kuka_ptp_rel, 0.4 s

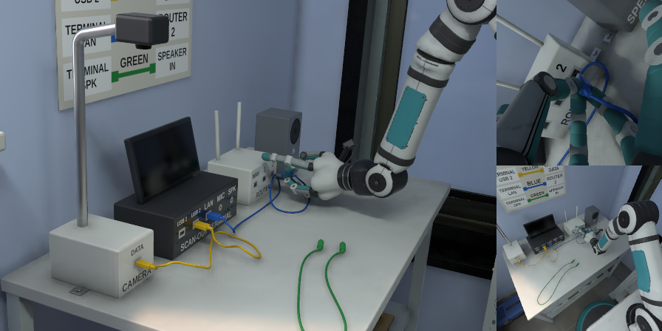R joints 16 49 115 -5 -62 -159, 725 -165 902, 96 -19 -22, -14 36 -92, 5, tips 0 -9 145, 89 -29 145, 9 12 147, -5 5 144, -89 -29 145. Torso joints 669. Camera 128 1145 1376, 45 -84 -30, -87 -49 5

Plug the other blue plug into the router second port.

PTP_REL {A1 -0.43, A2 -1.35, A3 -1.15, A4 0.38, A5 4.93, A6 1.75}
GRIP(0.0)
